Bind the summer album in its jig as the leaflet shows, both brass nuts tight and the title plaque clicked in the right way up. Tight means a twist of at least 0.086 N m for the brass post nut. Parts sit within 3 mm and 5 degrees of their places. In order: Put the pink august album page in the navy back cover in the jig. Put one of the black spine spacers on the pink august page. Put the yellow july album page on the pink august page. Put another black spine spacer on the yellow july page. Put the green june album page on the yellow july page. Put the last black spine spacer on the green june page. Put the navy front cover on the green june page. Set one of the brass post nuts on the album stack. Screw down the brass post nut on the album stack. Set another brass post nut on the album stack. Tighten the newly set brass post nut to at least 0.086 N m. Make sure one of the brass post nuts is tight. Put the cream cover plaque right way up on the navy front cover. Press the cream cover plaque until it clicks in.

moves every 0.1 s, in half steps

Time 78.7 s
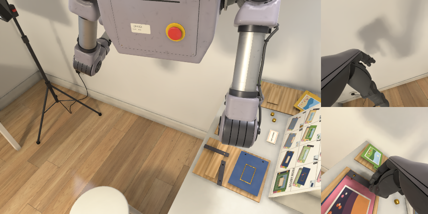C546 R590708445503600507550493586002t515538624i521553625m505557626r488543556l472540550e545628355 L443681555500600500471500404096t515512623i526395624m505394625r484394622l460398603e422638452

R498502500
R500502498
R502502500
hold
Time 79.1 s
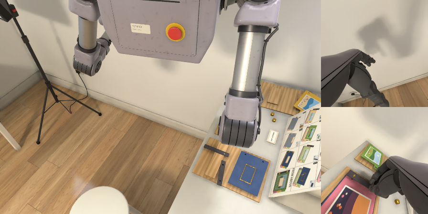C546 R590708445503600507550493586002t515538624i521553625m505557626r488543556l472540550e545628355 L443681555500600500471500404096t515512623i526395624m505394625r484394622l460398603e422638452

R498502500
hold
R500502498
R502502500
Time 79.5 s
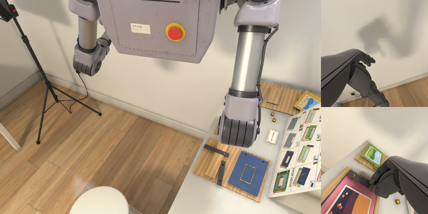C546 R590709445503600507550493586002t515538624i521553625m505557626r488543556l472540550e545628355 L443681555500600500471500404096t515512623i526395624m505394625r484394622l460398603e422638452

hold
R500504502
R500508500
R500510500
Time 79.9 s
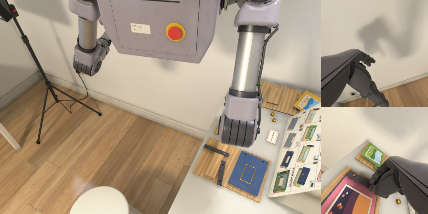C546 R590710445503600507550493586002t515538624i521553625m505557626r488543556l472540550e545629355 L443681555500600500471500404096t515512623i526395624m505394625r484394622l460398603e422638452

R500510500
R500510500
R500508500
R500504500
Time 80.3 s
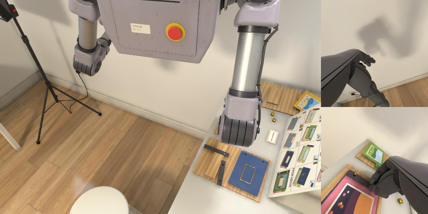C546 R590712445503600507550493586002t515538624i521553625m505557626r488543556l472540550e545629356 L443681555500600500471500404096t515512623i526395624m505394625r484394622l460398603e422638452

hold
hold
Rt502510497m500494497
Rt501505498i500500499m500498498r500499503l500499503
Rt501497500i501506500m500503499r500499506l500499504
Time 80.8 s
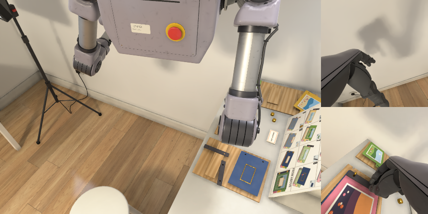C546 R590712445503600507550493586002t515538624i521553625m505557626r488543556l472540551e545629356 L443681555500600500471500404096t515512623i526395624m505394625r484394622l460398603e422638452

Rt500493500i501509500m500506499r500498509l501498508
Rt500492501i501509501m500506500r500498507
Rr500499505
Rt500498500l500500502
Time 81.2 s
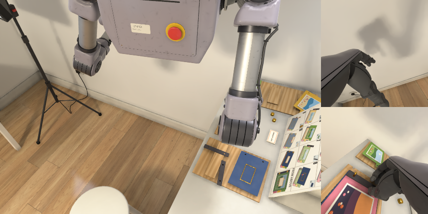C546 R590712445503600507550493586017t515531624i522563625m505563625r489540565l473538559e545629356 L443681555500600500471500404096t515512623i526395624m505394625r484394622l460398603e422638452

Rr500500501
R500498500
R500490500
R502480498
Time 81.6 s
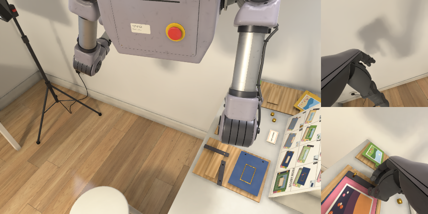C546 R590711445503600507550493586017t515531624i522563625m505563625r489540566l473538560e545629356 L443681555500600500471500404096t515512623i526395624m505394625r484394622l460398603e422638452

R508466497
R513458492496500503500
R521456489492500503500
R524460487490500503500
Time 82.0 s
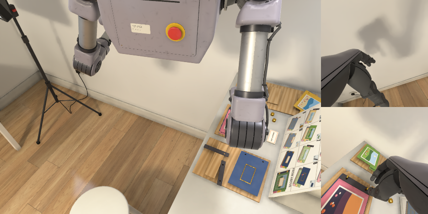C546 R594702443502600503550497586017t515531624i522563625m505563625r489540566l473538560e549627352 L443681555500600500471500404096t515512623i526395624m505394625r484394622l460398603e422638452

R523470489492500503500
R515480494496500503500
R508490497
hold
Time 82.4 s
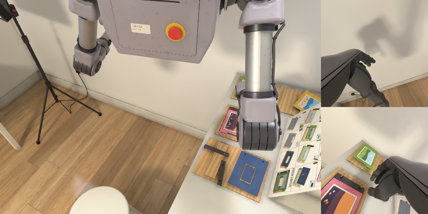C546 R596698442500600501550499587017t515531624i522563625m505563625r489540566l473538560e555625349 L443681555500600500471500404096t515512623i526395624m505394625r484394622l460398603e422638452

hold
R516498502500512502500t500499500i500501500m500501500
R535494505500526502500t500495500i500505500m500504500
R560490508500540502500t500492500i501508500m500508500
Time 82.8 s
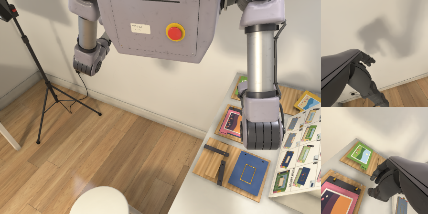C546 R601697442499600501561500579022t515528624i522566625m505566625r489540566l473538560e558625349 L443681555500600500471500404096t515512623i526395624m505394625r484394622l460398603e422638452

R576490512501552504500t500489500i501510500m500510500
R590488512501560506500t500489500i501511500m500511500
R597490513499566506500t500488500i501511500m500511500
R599492515499568504500t500488500i501511500m500511500
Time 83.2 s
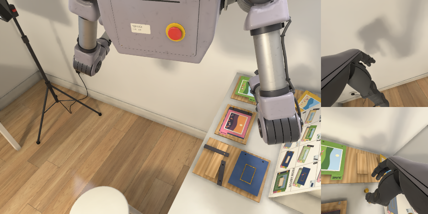C546 R618695444495600502586503551046t515517624i523578625m505577625r489540566l473538560e572628355 L443681555500600500471500404096t515512623i526395624m505394625r484394622l460398603e422638452

R599494515499568504500t500488500i501511500m500511500
R599498515497568506500t500489500i501510500m500511500
R601500515495570507500
R597502515495568507500m500504500
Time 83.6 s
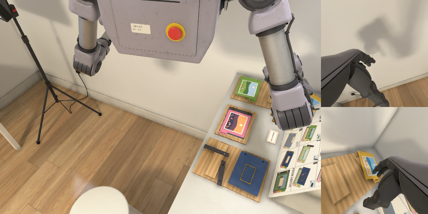C546 R639695447492600504600508502072t515503624i524590625m505590625r489540566l473538560e587631370 L443681555500600500471500404096t515512623i526395624m505394625r484394622l460398603e422638452

R597506513495568507500
R601508513495570507500
R599510515493566507500
R586512512493558507500
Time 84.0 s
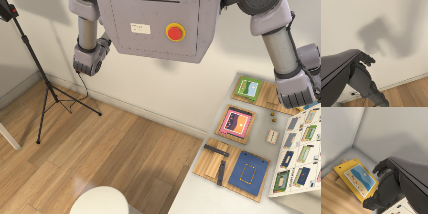C546 R662697451488599506585513449074t515502624i525591625m505591625r489540566l473538560e598632391 L443681555500600500471500404096t515512623i526395624m505394625r484394622l460398603e422638452

R566512511495546507500
R547510506497534505500
R531506506496524503500
R516504502
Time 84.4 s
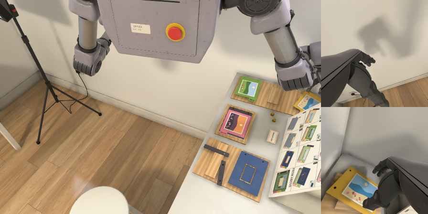C546 R672698452486599506570515430074t515502624i525591625m505591625r489540566l473538560e604629408 L443681555500600500471500404096t515512623i526395624m505394625r484394622l460398603e422638452

R504502501500504500500
hold
hold
R498512502
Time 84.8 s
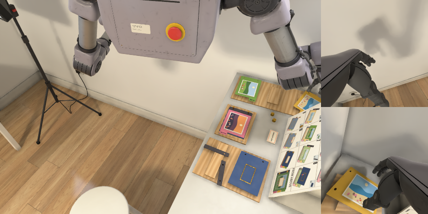C546 R672699452486599507570515430074t515502624i525591625m505591625r489540566l473538560e604629409 L443681555500600500471500404096t515512623i526395624m505394625r484394622l460398603e422638452

R496528503
R494542503502500500500
R493548505
R494542503502500500500
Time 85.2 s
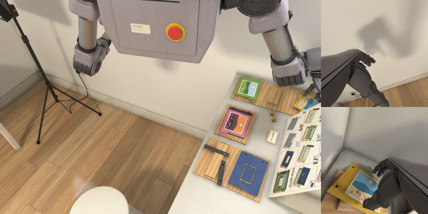C546 R670708453486599508570515430074t515502624i525591625m505591625r489540566l473538560e602630413 L443681555500600500471500404096t515512623i526395624m505394625r484394622l460398603e422638452

R495534505
R498522502
R498514500
R498506500
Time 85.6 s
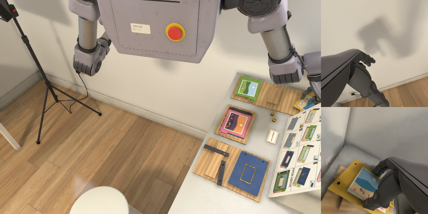C546 R670712453486599508570516430074t515502624i525591625m505591625r489540566l473538560e600630417 L443681555500600500471500404096t515512623i526395624m505394625r484394622l460398603e422638452

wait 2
Rt500503500i500498500m500498500
Rt500506500i499495500m500495500
Rt500509500i499491500m500491500
Rt500512500i500499500m500489500
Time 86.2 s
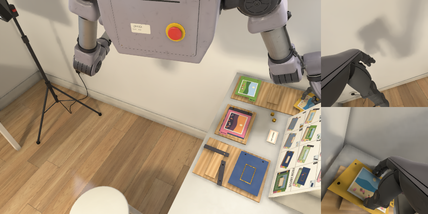C546 R670712453486599508570516430067t515506624i524587625m505588625r489540566l473538560e600630417 L443681555500600500471500404096t515512623i526395624m505394625r484394622l460398603e422638452

Rt501504500i500498500m500498500
Rt501509500i500497500m500497500r500500498l500500498
Rt501511500i500495500m500496499r500500497
Rt501512500i500495500l500500497
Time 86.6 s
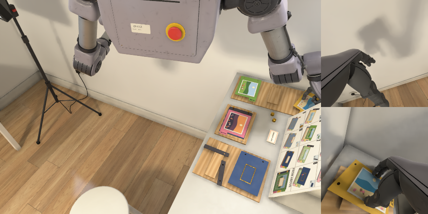C546 R670712453486599508570515430062t514508624i524584625m505586625r489540564l473538558e600630417 L443681555500600500471500404096t515512623i526395624m505394625r484394622l460398603e422638452

Rt501513499i500496500m500495499r500500497
Rt501513499m500494499r500500497l500500498
Rl500500498
Rr500500497l500500498
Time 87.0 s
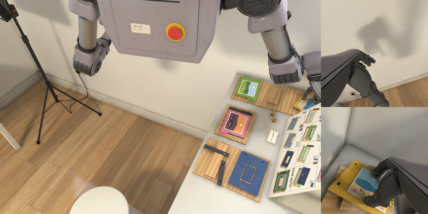C546 R670712453486599508570515430061t514509624i524584625m505586625r489540561l473538556e600631417 L443681555500600500471500404096t515512623i526395624m505394625r484394622l460398603e422638452

R500498498
R500494498r500501497l500501498
R500488498
R500480500
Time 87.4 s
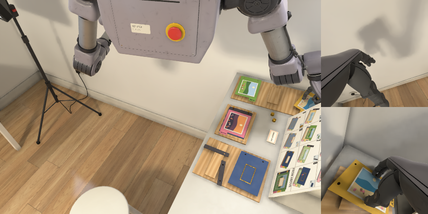C546 R670710453486599508570516430061t514509624i524584625m505587625r488541558l473539553e600631415 L443681555500600500471500404096t515512623i526395624m505394625r484394622l460398603e422638452

R500474500r500501498l500501498
R502468500
R502464500
R498462502
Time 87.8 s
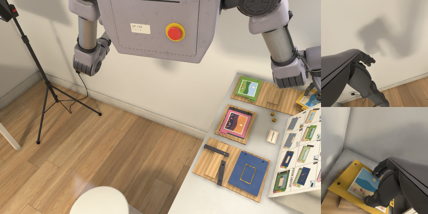C546 R670704453486599508570516430061t514509624i524584625m505587625r488542556l472539551e602630411 L443681555500600500471500404096t515512623i526395624m505394625r484394622l460398603e422638452

R477474509500496498500
R454488518500494498500
R427494526500490498500
R412492534499486496500
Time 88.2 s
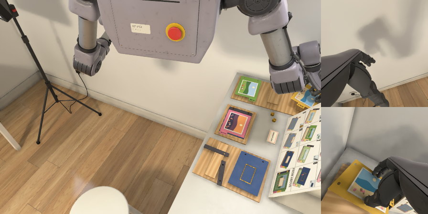C546 R663700456487599507572515432061t514509624i524584625m505587625r488542556l472539551e597633407 L443681555500600500471500404096t515512623i526395624m505394625r484394622l460398603e422638452

R402492536499484494500
R400494536499486496500
R400496536499486496500
R400498534499486494500
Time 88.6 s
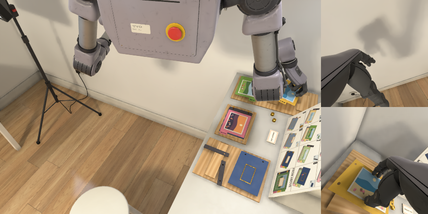C546 R640698464491599506580511442061t514509624i524584625m505587625r488542556l472539551e581640406 L443681555500600500471500404096t515512623i526395624m505394625r484394622l460398603e422638452

R399502530497486492500
R399504526497484492500
R412510518497486492500
R428516508495490493500
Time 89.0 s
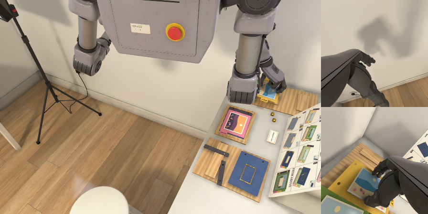C546 R620699469496600503587504450061t514509624i524584625m505587625r488542556l472539551e562644408 L443681555500600500471500404096t515512623i526395624m505394625r484394622l460398603e422638452

R447520499495494493500
R467522492497496494500
R486514490
hold
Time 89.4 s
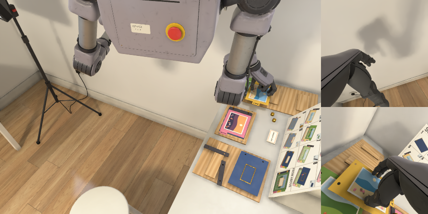C546 R612703468501600500588500453061t514509624i524584625m505587625r488542556l472539551e553644407 L443681555500600500471500404096t515512623i526395624m505394625r484394622l460398603e422638452

R502500500
hold
B499501500
B493503500
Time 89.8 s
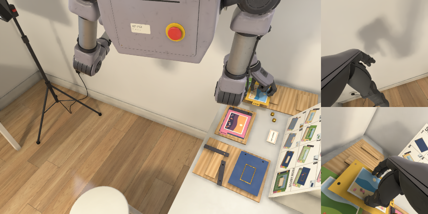C546 R612703468500600500588500453061t514509624i524584625m505587625r488542556l472539551e553644407 L443681555500600500471500404096t515512623i526395624m505394625r484394622l460398603e422638452

B483508500
B470514500
B459519500
B449523500
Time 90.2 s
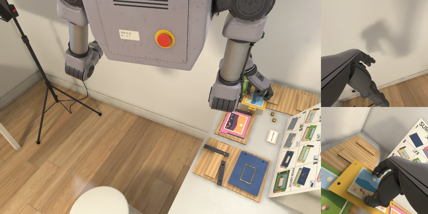C546 R606703461500600500588500453061t514509624i524584625m505587625r488542556l472539551e545644398 L437681548500600500471500404096t515512623i526395624m505394625r484394622l460398603e414638443

B444525500
R498500498500500498500 B442526500
B445525500
B449524500
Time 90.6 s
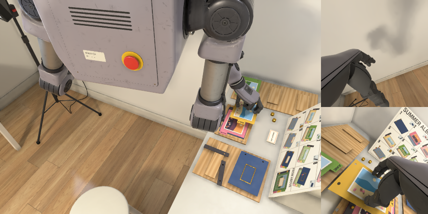C546 R588703441501600500588499453061t514509624i524584625m505587625r488542556l472539551e527644378 L419681528500600500471500404096t515512623i526395624m505394625r484394622l460398603e396638423

B457520500
B466515500
B479510500
B492504500
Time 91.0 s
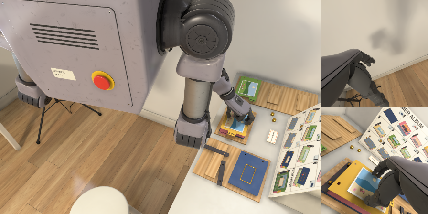C546 R575703426501600500588499453061t514509624i524584625m505587625r488542556l472539551e516644366 L406681512500600500471500404096t515512623i526395624m505394625r484394622l460398603e385638410

hold
hold
hold
hold
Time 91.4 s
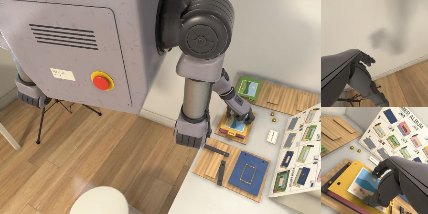C546 R575703427501600500588499453061t514509624i524584625m505587625r488542556l472539551e516644366 L406681513500600500471500404096t515512623i526395624m505394625r484394622l460398603e385638410

hold
hold
R500500502
R503502506
R503504510
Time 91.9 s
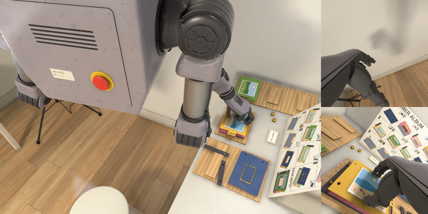C546 R575703427501600500588499453061t514509624i524584625m505587625r488542556l472539551e516644366 L406681513500600500471500404096t515512623i526395624m505394625r484394622l460398603e385638410

R504504512
R504504512500502500500
R503506510
R505506509
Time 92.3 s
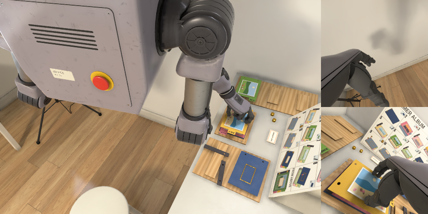C546 R576704430501600500588499452061t514509624i524584625m505587625r488542556l472539551e517644369 L406681513500600500471500404096t515512623i526395624m505394625r484394622l460398603e385638410

R505506507502500498500
R503506508
R501510506
R501510504
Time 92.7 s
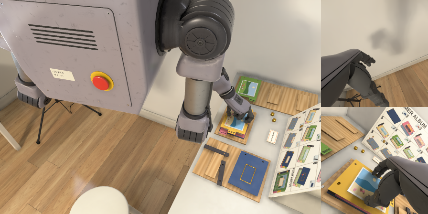C546 R577706431502600500588498453061t514509624i524584625m505587625r488542556l472539551e518643370 L406681513500600500471500404096t515512623i526395624m505394625r484394622l460398603e385638410

hold
R500504498
hold
hold
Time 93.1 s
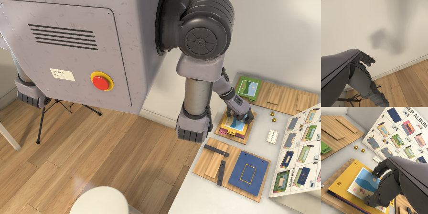C546 R577707431502600501588498452061t514509624i524584625m505587625r488542556l472539551e518643370 L406681513500600500471500404096t515512623i526395624m505394625r484394622l460398603e385638410

R502502502
hold
R498502502
R498502500
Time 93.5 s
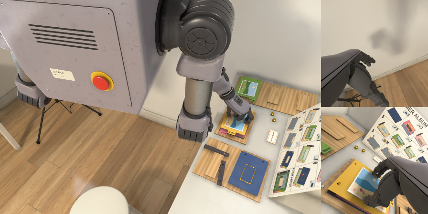C546 R577707431502600501588498452061t515509624i524584625m505587625r488542556l472539551e518643371 L406681513500600500471500404096t515512623i526395624m505394625r484394622l460398603e385638410

R500504498
R502504498
R500502502
R498502502
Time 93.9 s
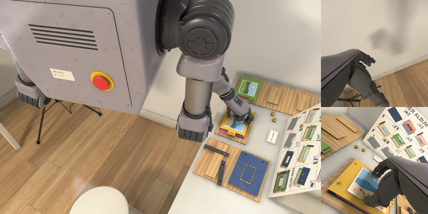C546 R577708431502600501588498452061t515509624i524584625m505587625r488542556l472539551e518643371 L406681513500600500471500404096t515512623i526395624m505394625r484394622l460398603e385638410

R498502498
R500502498
R502502500
hold
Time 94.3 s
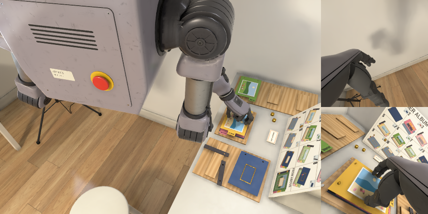C546 R577708431502600501588498452061t515509624i524584625m505587625r488542556l472539551e518643371 L406681513500600500471500404096t515512623i526395624m505394625r484394622l460398603e385638410

R498500502
R498500500
R500502498
R502502498
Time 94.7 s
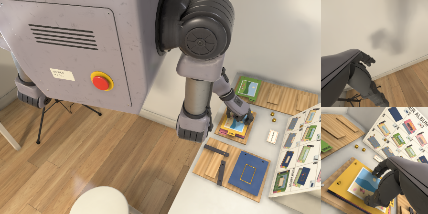C546 R577709431502600501588498452061t515509624i524584625m505587625r488542556l472539551e518643371 L406681513500600500471500404096t515512623i526395624m505394625r484394622l460398603e385638410

R500502502
R501504504
R500506502
R500508498
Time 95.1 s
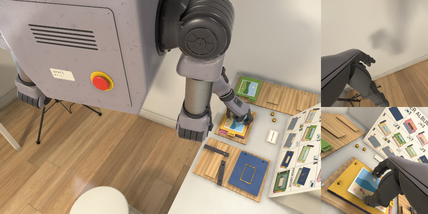C546 R577709431502600500588498452061t514509624i524584625m505587625r488542556l472539551e518643371 L406681513500600500471500404096t515512623i526395624m505394625r484394622l460398603e385638410

R500508498
R500506500
hold
hold
hold
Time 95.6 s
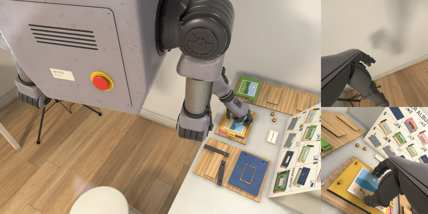C546 R577711431502600501588498453061t514509624i524584625m505587625r488542556l472539551e518643371 L406681513500600500471500404096t515512623i526395624m505394625r484394622l460398603e385638410

Rr500501500l500501499
Rt501507500i500498500m500497500r500500502l500500502
Rt501499500i500504500m500501500r500498506l500498505
Rt500493500i501507500m500504500r500497507
Rt500492500m500505500r500499506l500499505
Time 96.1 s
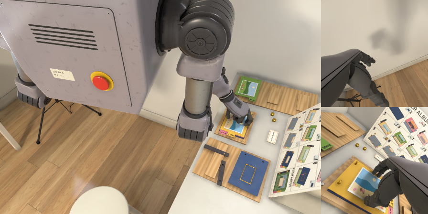C546 R577711431502600501588498453068t515506624i524589626m505589625r489540562l473538556e518643371 L406681513500600500471500404096t515512623i526395624m505394625r484394622l460398603e385638410

Rm500504500r500500505l500500504
R500502500t500498500l500500503
hold
R500498500
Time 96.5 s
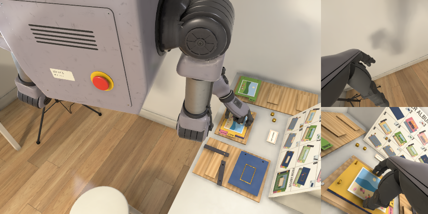C546 R577711431502600501588498452074t515502624i525591625m505592625r489540566l473538559e518643372 L406681513500600500471500404096t515512623i526395624m505394625r484394622l460398603e385638410

R500492500
R500484500
R500470500500500502500
R500458500
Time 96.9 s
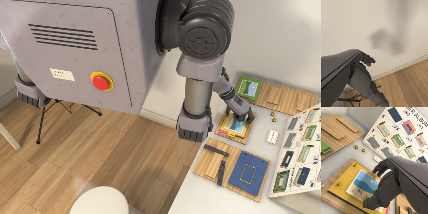C546 R577706431501600501588499453074t515502624i525591625m505592625r489540566l473538559e518643371 L406681513500600500471500404096t515512623i526395624m505394625r484394622l460398603e385638410

R500464500498500502500
R500476500
R500488500
hold
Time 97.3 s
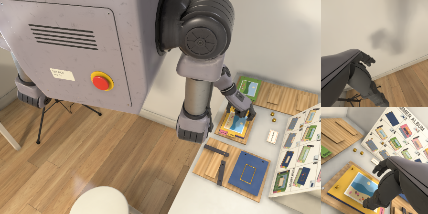C546 R577701431501600500588500452074t515502624i525591625m505592625r489540566l473538559e518644370 L406681513500600500471500404096t515512623i526395624m505394625r484394622l460398603e385638410

R500500500
R500500500500500502500
hold
hold
